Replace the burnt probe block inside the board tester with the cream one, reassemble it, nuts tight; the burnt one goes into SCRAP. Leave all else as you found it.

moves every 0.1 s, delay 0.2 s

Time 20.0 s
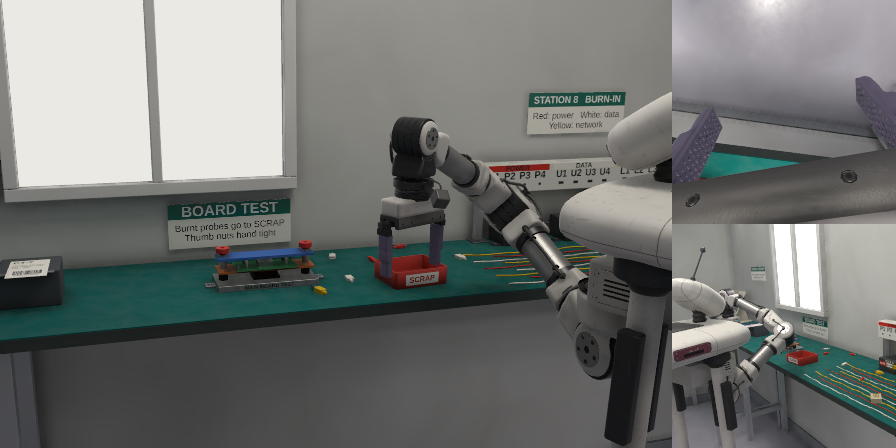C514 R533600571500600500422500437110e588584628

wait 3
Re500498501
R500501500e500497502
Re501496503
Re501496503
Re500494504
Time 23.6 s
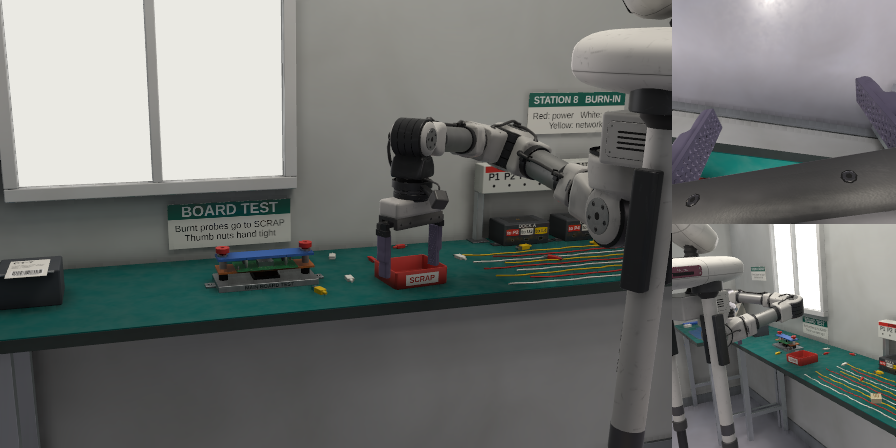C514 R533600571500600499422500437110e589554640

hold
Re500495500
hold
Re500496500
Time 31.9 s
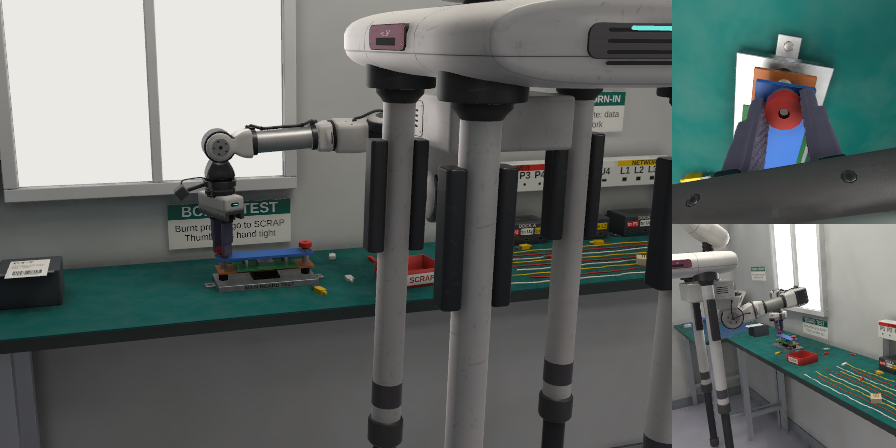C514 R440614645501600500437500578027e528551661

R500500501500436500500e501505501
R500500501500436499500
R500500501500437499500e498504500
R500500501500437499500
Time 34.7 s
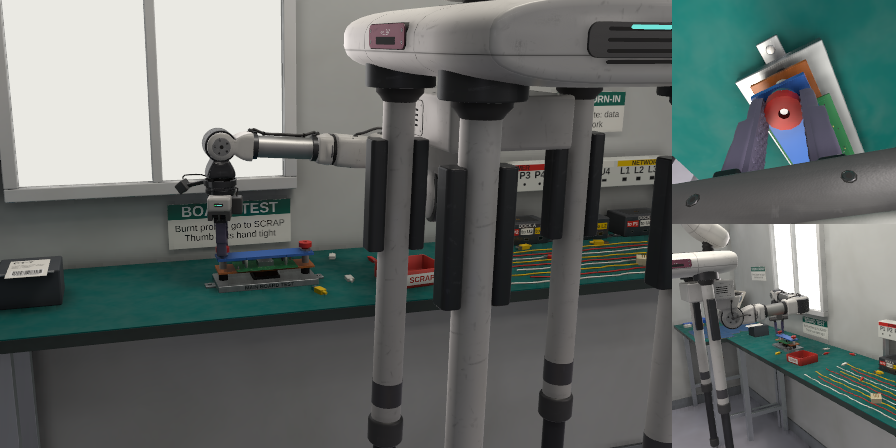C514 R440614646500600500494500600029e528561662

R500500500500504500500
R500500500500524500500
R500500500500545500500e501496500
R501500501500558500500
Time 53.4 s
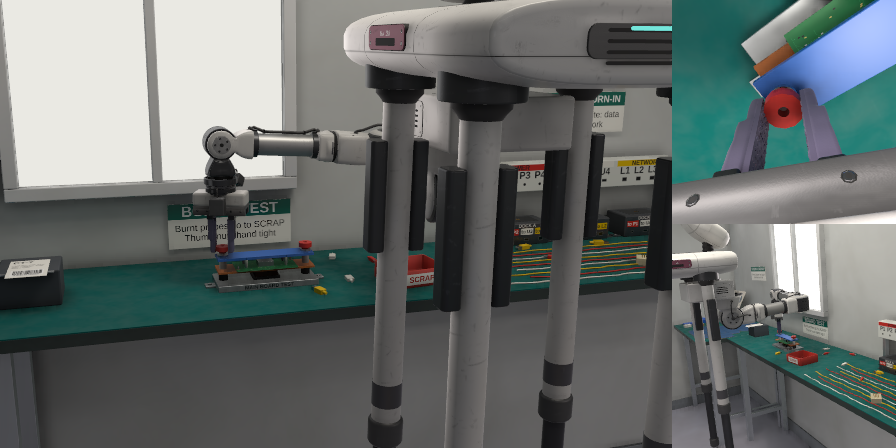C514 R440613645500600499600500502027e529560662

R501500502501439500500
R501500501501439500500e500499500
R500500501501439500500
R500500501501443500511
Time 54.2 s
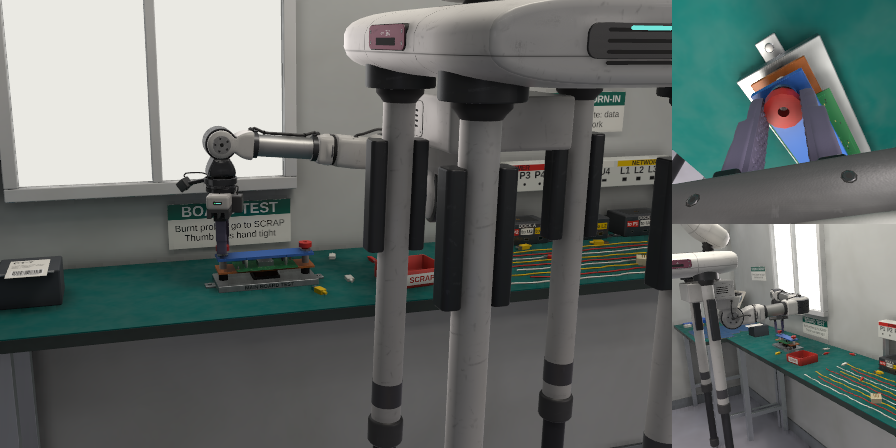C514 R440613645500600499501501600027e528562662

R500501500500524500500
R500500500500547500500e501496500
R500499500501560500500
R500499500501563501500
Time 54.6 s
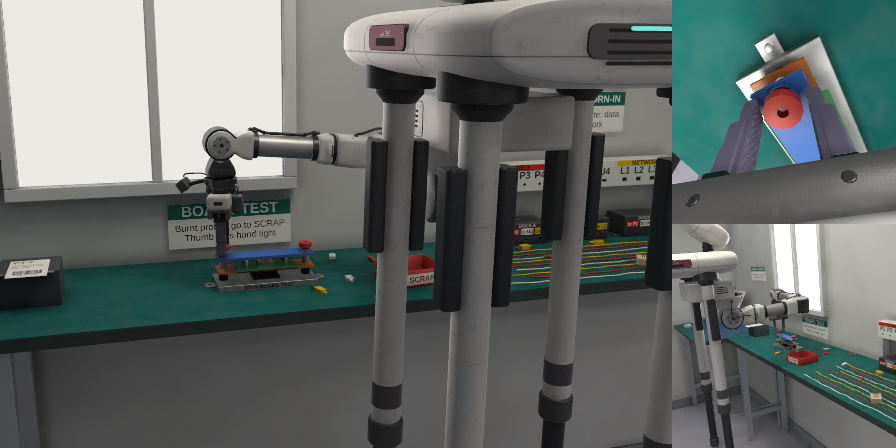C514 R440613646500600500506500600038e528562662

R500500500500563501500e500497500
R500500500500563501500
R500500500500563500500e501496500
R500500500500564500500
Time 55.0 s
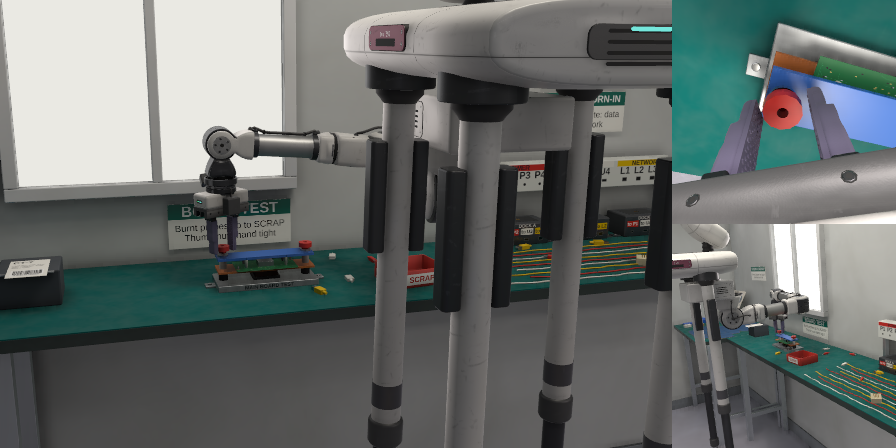C514 R440613646500600500578500562038e529560662

R500500500500564500500e501497500
R500500500500563501500
R500500500500563501500e501495500
R500500500500563500500
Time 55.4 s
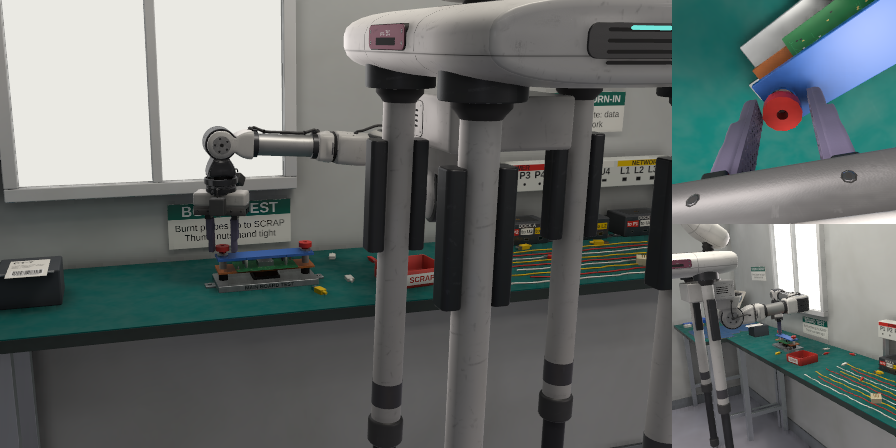C514 R440613646500600500598500479038e529559662

R500500500500563500500e498493499
R500500500500563500500
R500500500500563501500
R500499500500564501500e501496500
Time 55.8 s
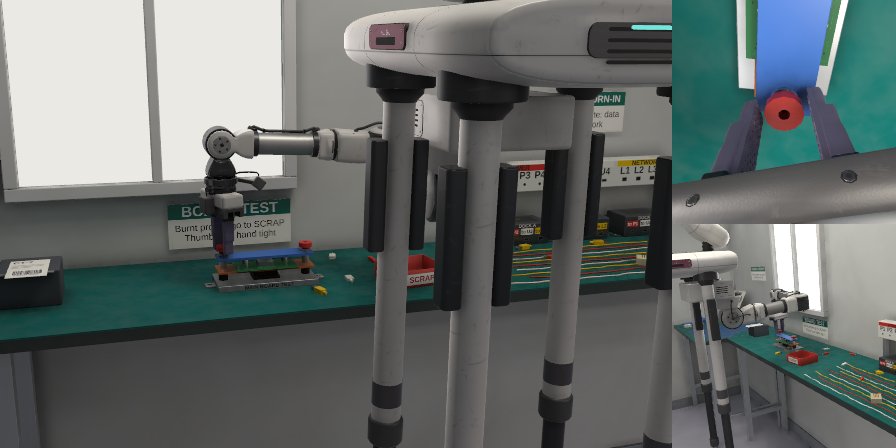C514 R440613646500600500547500412038e529558661

R500500500500564500500
R500500500500559500462e498493499
R500501500500539500500
R500500500
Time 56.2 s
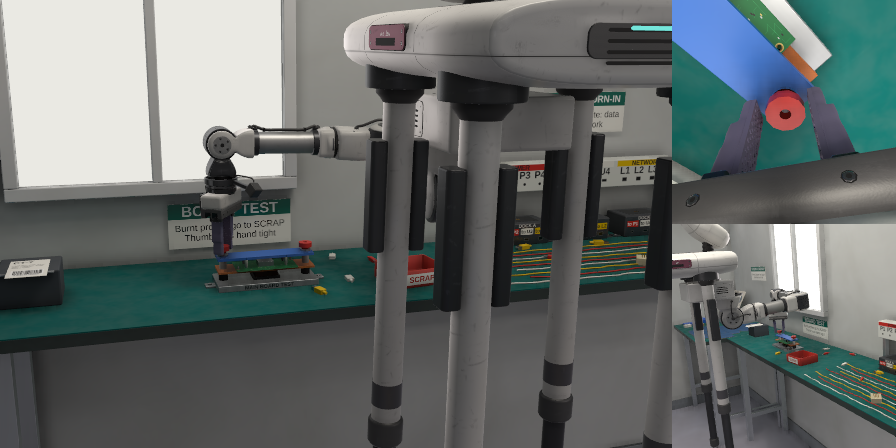C514 R440613646500600500462500407038e529556661

hold
hold
R500500501500500500500
hold
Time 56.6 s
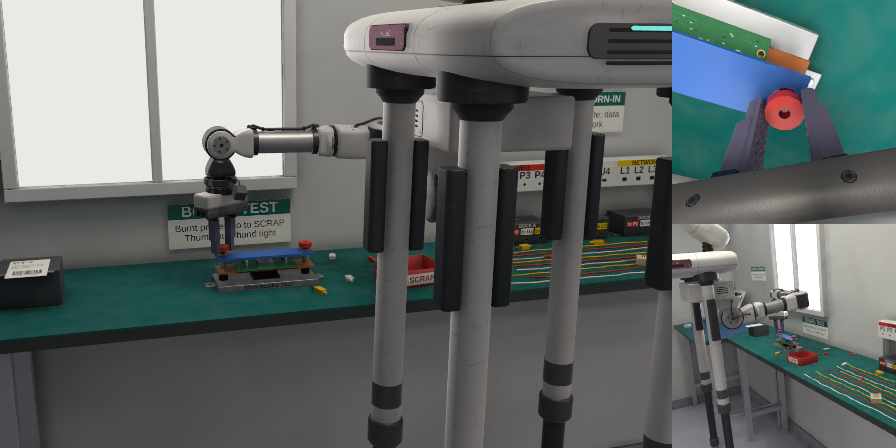C514 R440613645500600500434500425027e529555661

hold
R500500501500477500500
R501500501500454500500e502503501
R501500501500440500500
R500499501500439499500e500502500
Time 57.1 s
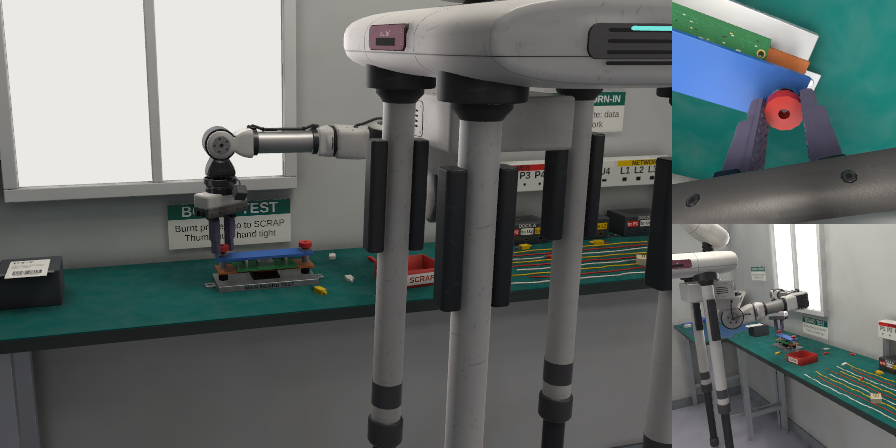C514 R440613645500600500440500420027e529556661

R500499501500439499500
R500499500500439499500e500503500
R501499500500439499500
R501499500500439499500e500500500
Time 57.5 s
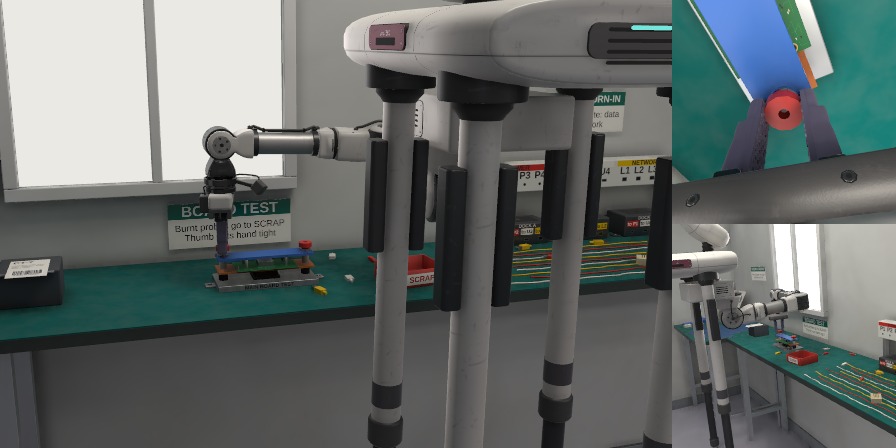C514 R440613646500600500508500400027e529558661

R501499500500439499500
R501499500500439499500e500501500
R501499500500440499500
R501498500501440499500e500501500
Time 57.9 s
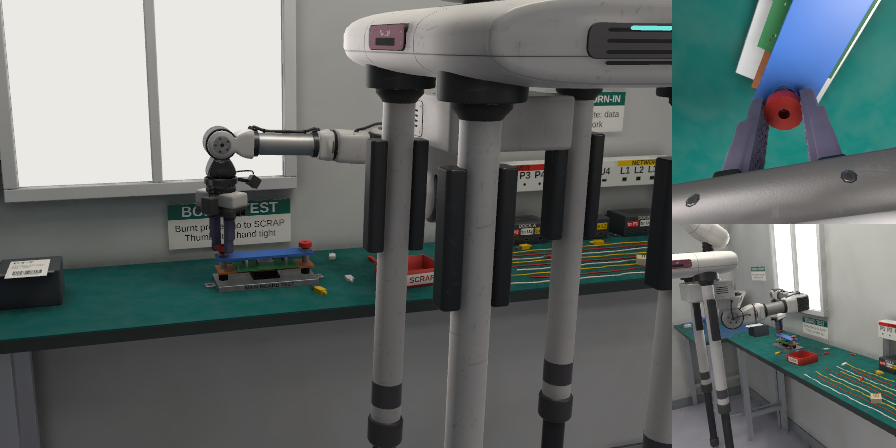C514 R440613646499600500586500448027e529559662

R501498500501439499500
R501498500501439499500e500500500
R501498500501439499500
R501498500501440499500e500499500
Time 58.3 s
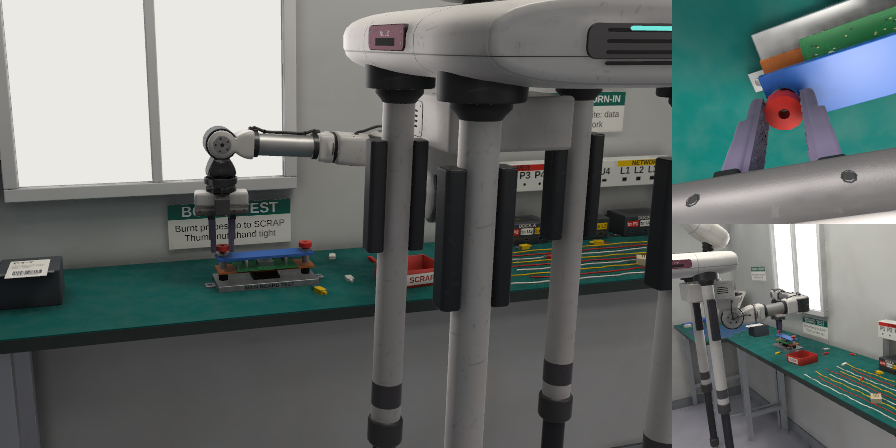C514 R440613646499600500596501529027e529560662

R501498500501440499500
R501498500501443499500e500499500
R501500500500462499500
R501500500500484499500
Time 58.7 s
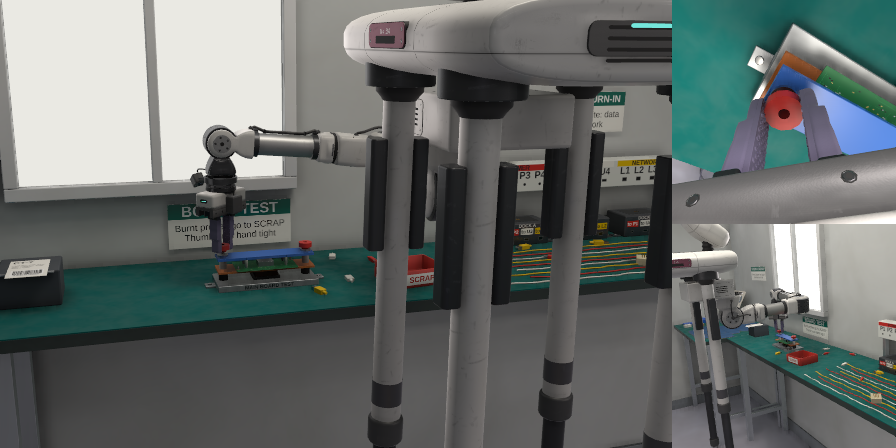C514 R440612646499600500543500590027e529561662

hold
hold
R501494500500503500500
R500488500500508500500
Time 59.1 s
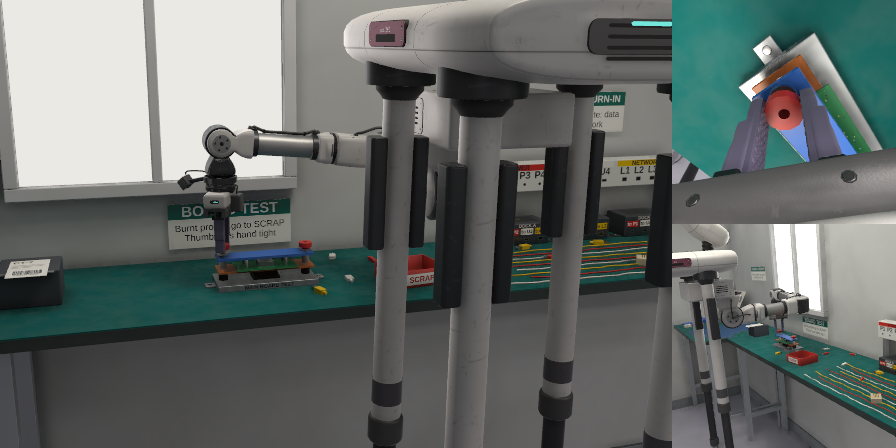C514 R440612646500600500511500599027e528561662

R497482500500520500500
R491482500500534500500e491488497
R484490501500545500500e484489495
R479498501500551500500e482493494
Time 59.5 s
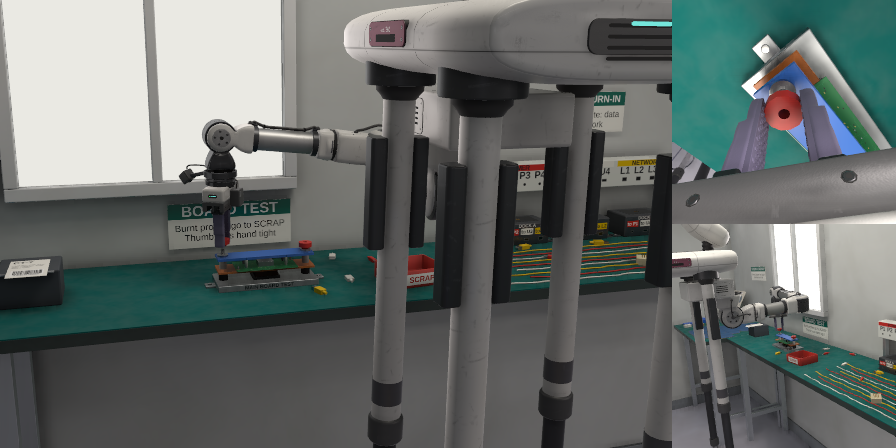C514 R440609646500600500517500598027e528559661

R475506500500553501500e478500493
R474510501500554501500e476503492
R473513501501555500500e474504490
R473514501501555500500e476506490
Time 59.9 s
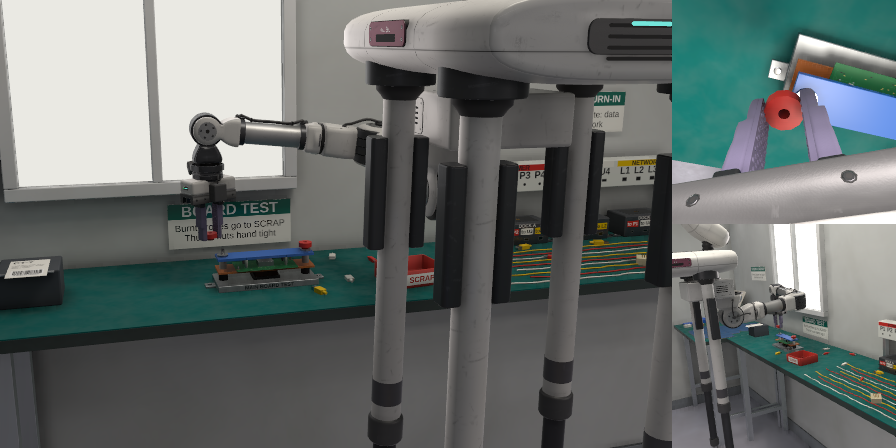C514 R432606646500600500578500563027e521557659

R473516501501554501500e475506489
R475520502500554501500e478508490
R477530501500554501500e479515490
R479534501500551501500e481516490
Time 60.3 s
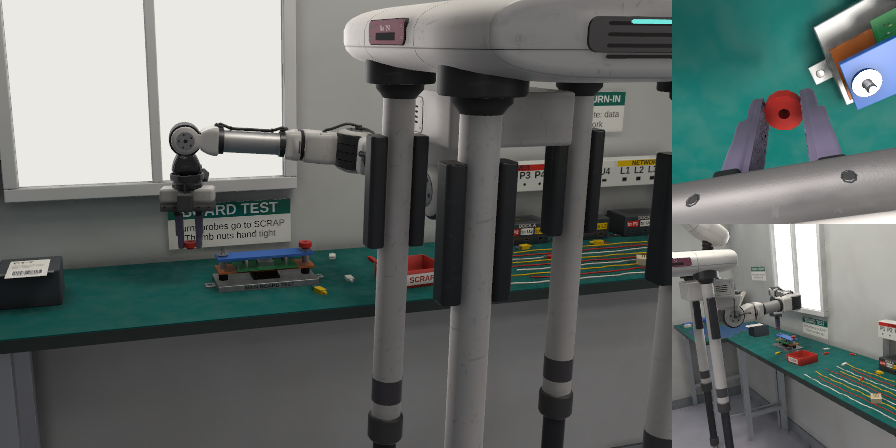C514 R421612646500600500600500492027e510559655

R486539500501539500500e488518492
R493533501501526500500
R498523501500513501500
R499515499500505500515
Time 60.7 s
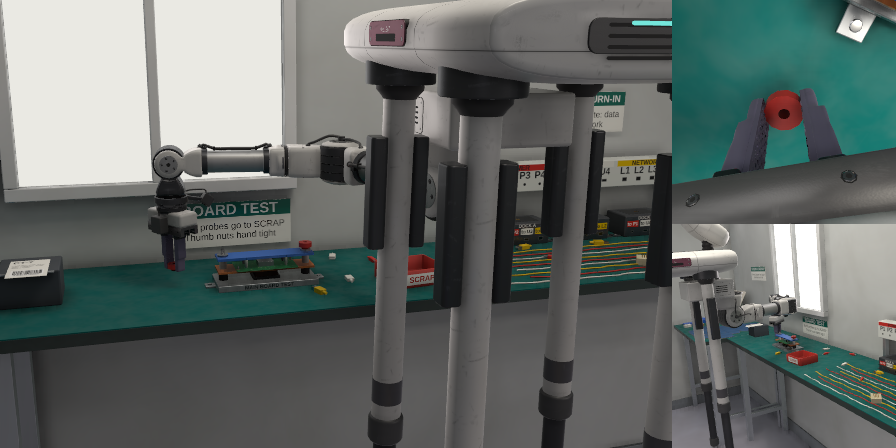C514 R413625647501600500573500432027e503565651

hold
R500502500
R500501500
hold
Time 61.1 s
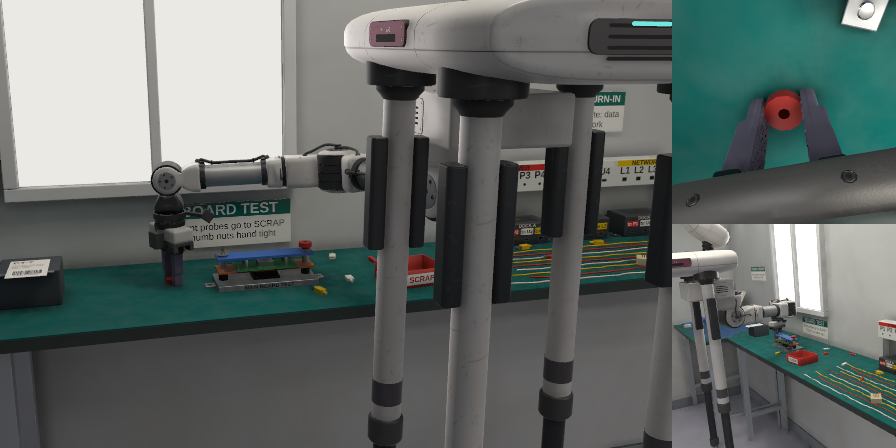C514 R412632647501600500564500423031e502568650

R500500500
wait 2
R500493500
R500486500500501500504
R501478500500507501500
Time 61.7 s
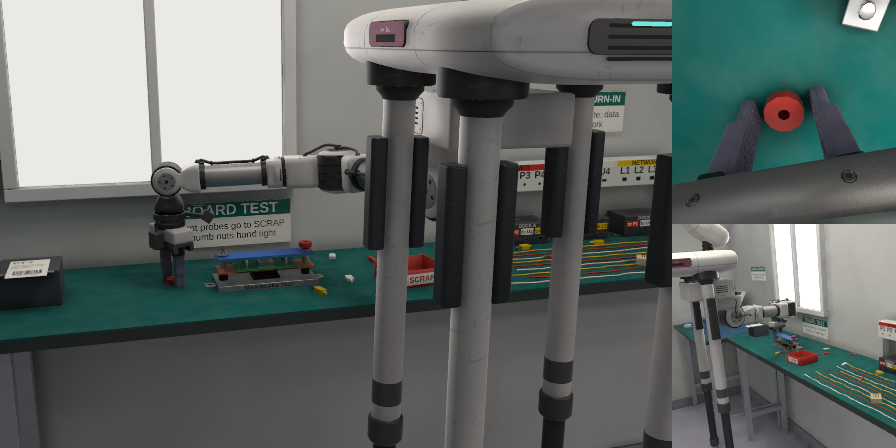C514 R412632647501600500564500424042e502569650

R503475500500515501500
R510470502500528500500e509484506
R518467503500540500500
R530469506500548500500e529484515
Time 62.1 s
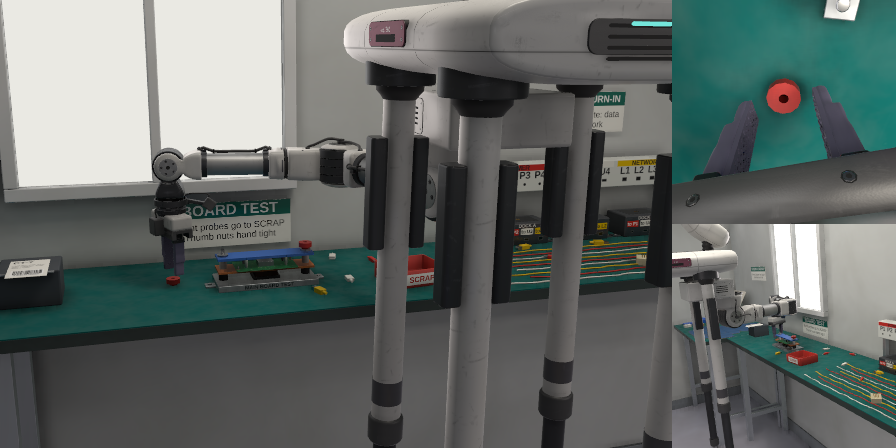C514 R413623647500600500553501415046e503566651

R539477506500550500500e536487517
R545481508499551500500e544488518
R548484508499551500500e545490516
R549483509500552500500e547489514
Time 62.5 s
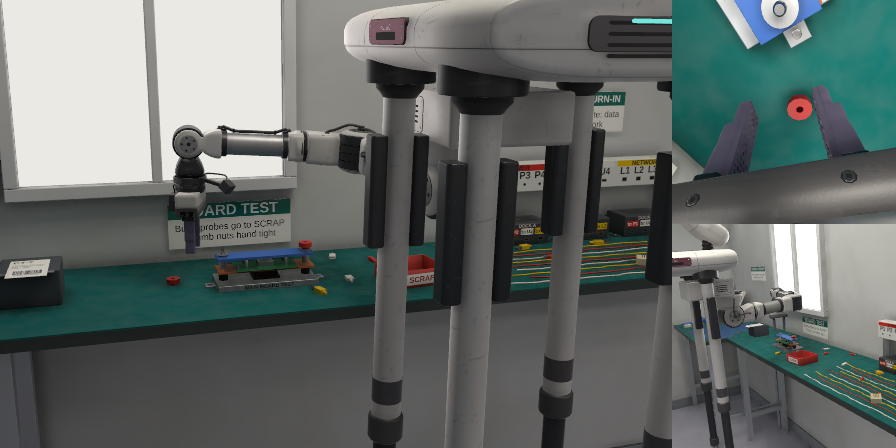C514 R426612649500600501491501400046e513559656

R549485508500552500500e547490511
R549484508500551500500
R550484508500551500500
R549484508499551500500e550490503
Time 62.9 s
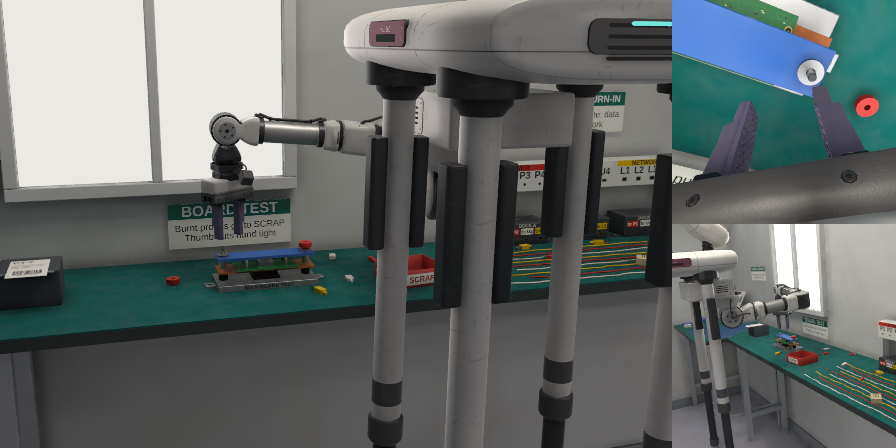C514 R445605652500600500428500431046e532555662

R549484508499552500500e548485499
R549484508500552500500
R548485508500551500500
R543489508500549500500e544488492
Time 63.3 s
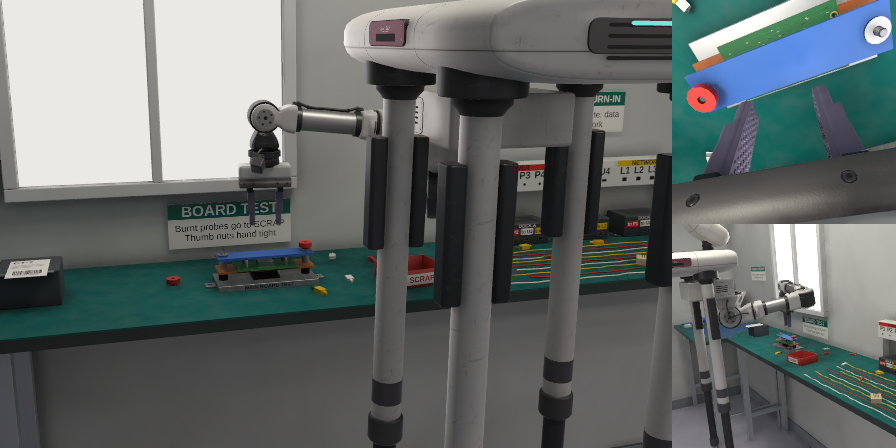C514 R465599655500600500400500494046e552551663

R537495507500546500500e538489491
R526506504500541500500e527494493
R516515502500535500500e516500496
R506517501499523500500e507503499
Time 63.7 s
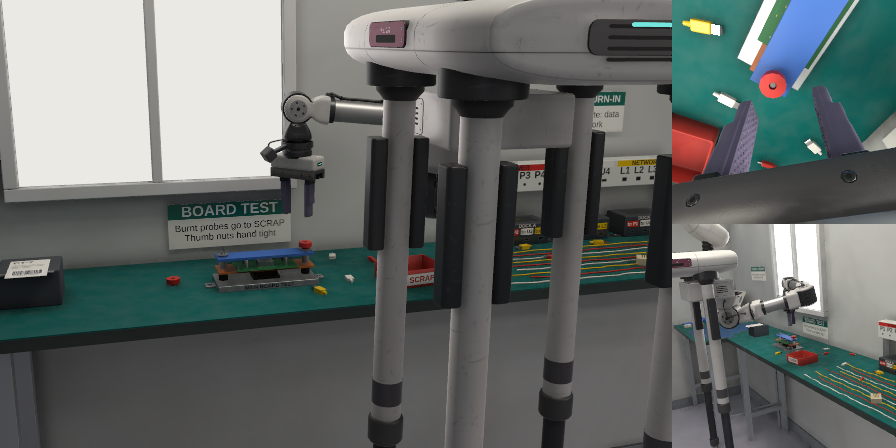C514 R481595658500600501418499557046e570546660

R502513501500512500500
R500507501500504500500
hold
hold
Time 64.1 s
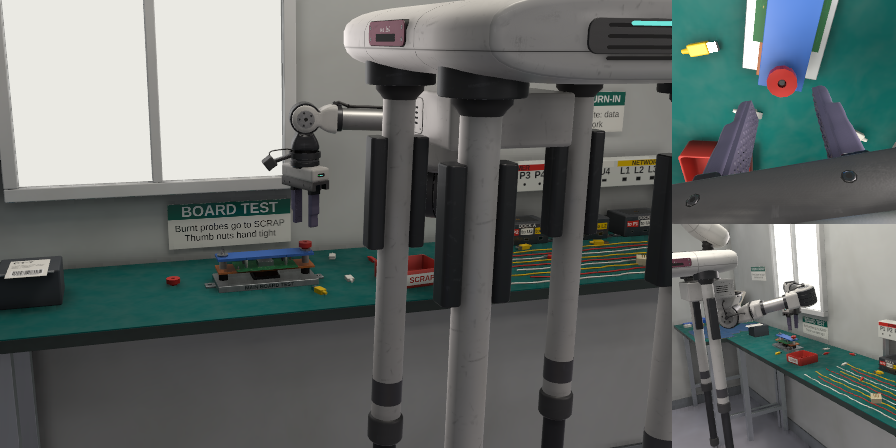C514 R484601658500600500437500578046e574546659

hold
R500507499
R500515499
R500522498
R500524499
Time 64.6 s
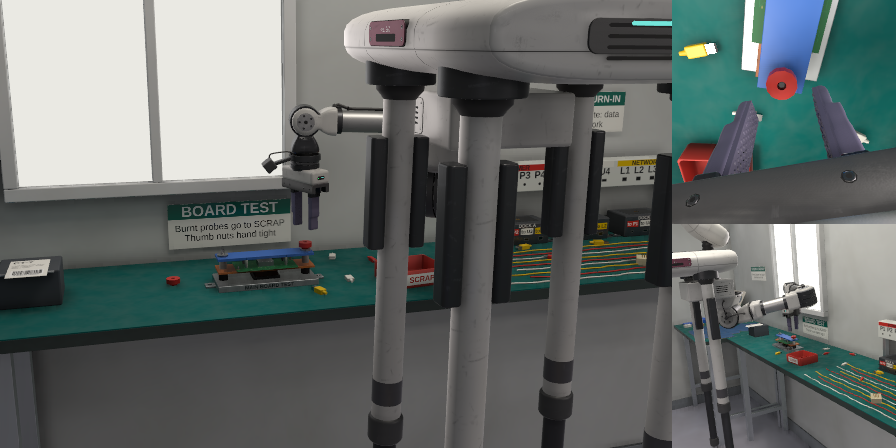C514 R484603658500600500437500578046e574547659

R500522499
R500517500
R500510500
hold
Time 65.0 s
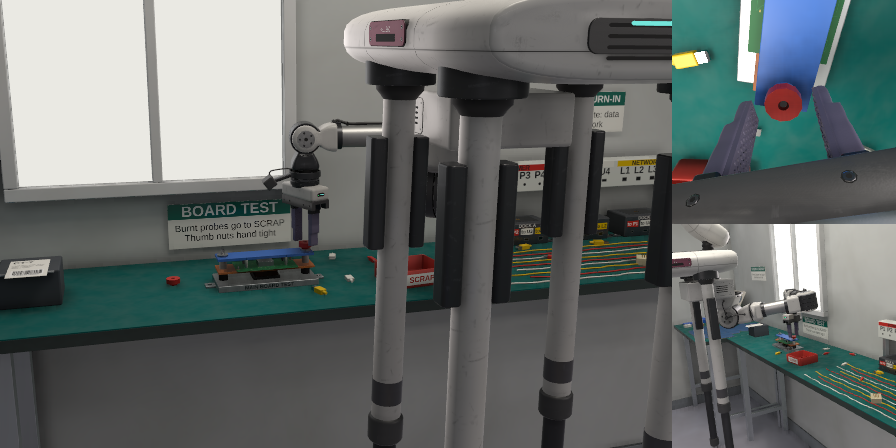C514 R484612658500600500437500578046e574552660

hold
R500500500500500500460
R500500500500500500460
R500500500500500500460
hold
R500500500500500500466
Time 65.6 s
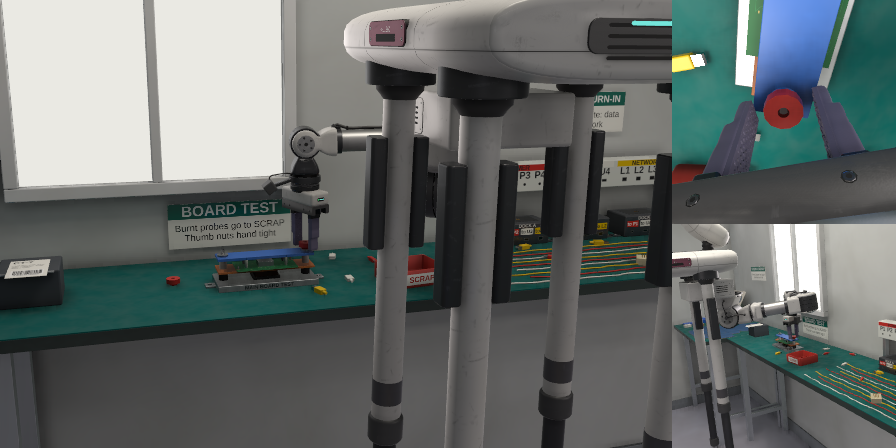C514 R484614658500600500437500578046e574553660

hold
hold
hold
R500500500500477500500e499500500
R500500500500453500500
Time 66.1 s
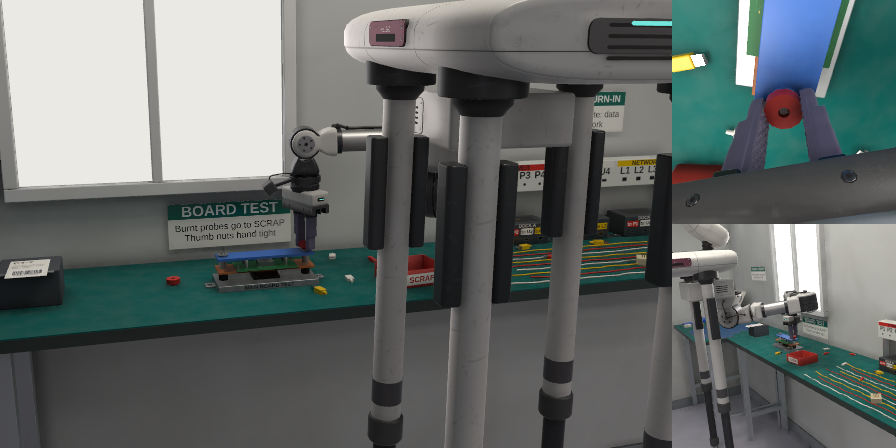C514 R484614658500600500437500578027e574553660

R500500500500439499500e498505501
R500500500500439499500
R500500500500439499500e499503500
R500500500500438499500
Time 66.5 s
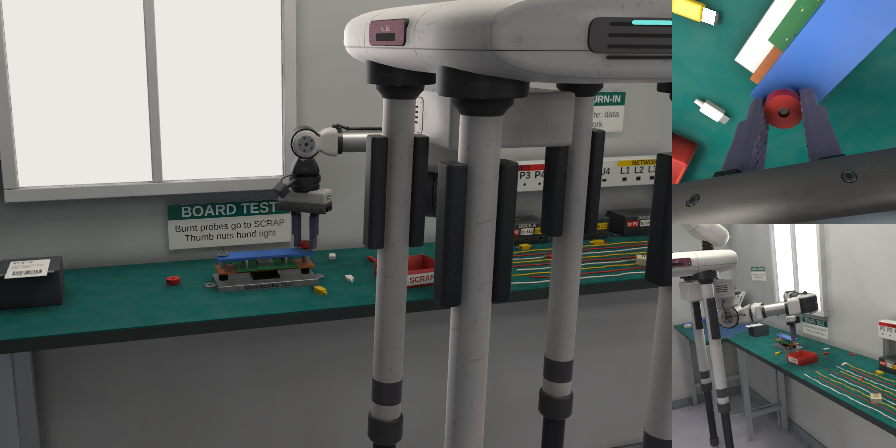C514 R484614658500600500404500528027e574555660

R500500500500438499500e497505501
R500500500500438499500
R500500500500439499500e497503501
R500500500501439498500
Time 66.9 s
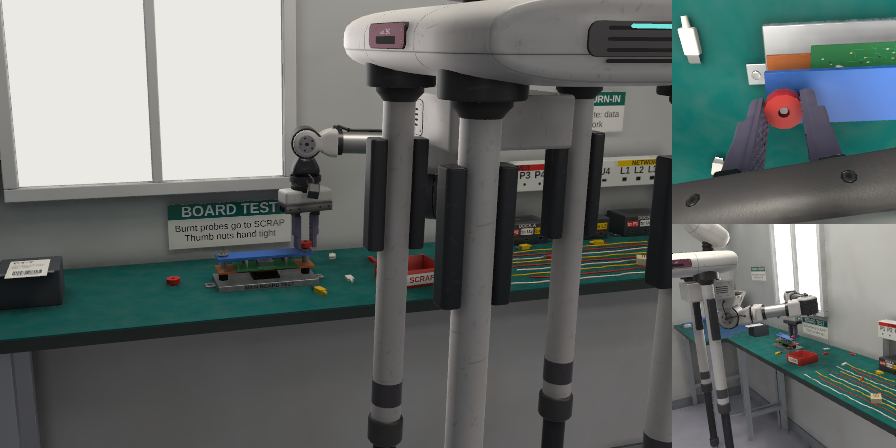C514 R484614658499600500411499455027e574557660

R500500500501438498500e498502501
R500500500501438499500
R500500500500438499500e499501500
R500500500500439499500
